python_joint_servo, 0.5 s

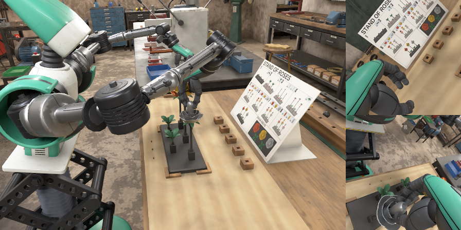R joints 117 36 -91 76 137 -96 -80, 499 -106 246, 1 -1 -100, -59 81 -1, 16, tips 15 31 124, 23 62 125, 6 62 125, -10 40 63, -21 39 57. L joints 134 75 -109 102 99 -63 3, 551 320 215, 0 0 -100, -91 41 0, 30, tips 15 -24 124, 23 -69 125, 6 -69 125, -10 -40 66, -21 -39 60. Torso joints 188. Base. Camera 360 -895 598, 9 89 -44, 99 -12 -4
right.servo_j([2.050, 0.631, -1.585, 1.330, 2.392, -1.679, -1.389])
right.gripper.move(0.016)
right.move_thumb(0.015, 0.031, 0.124)
right.move_index(0.023, 0.062, 0.125)
right.move_middle(0.006, 0.062, 0.125)
right.move_ring(-0.010, 0.040, 0.063)
right.move_little(-0.021, 0.039, 0.057)
left.servo_j([2.332, 1.302, -1.910, 1.779, 1.724, -1.096, 0.054])
left.gripper.move(0.030)
left.move_thumb(0.015, -0.024, 0.124)
left.move_index(0.023, -0.069, 0.125)
left.move_middle(0.006, -0.069, 0.125)
left.move_ring(-0.010, -0.040, 0.066)
left.move_little(-0.021, -0.039, 0.060)
torso.move(0.188)
base.move(0.000, 0.000, 0.000)

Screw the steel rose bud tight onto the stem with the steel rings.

right.servo_j([2.252, 0.942, -1.754, 1.827, 2.071, -1.083, -0.307])
right.gripper.move(0.000)
right.move_thumb(0.018, 0.054, 0.116)
right.move_index(0.022, 0.052, 0.122)
right.move_middle(0.005, 0.050, 0.120)
right.move_ring(-0.010, 0.041, 0.058)
right.move_little(-0.021, 0.040, 0.053)
left.servo_j([2.329, 1.302, -1.912, 1.779, 1.723, -1.093, 0.053])
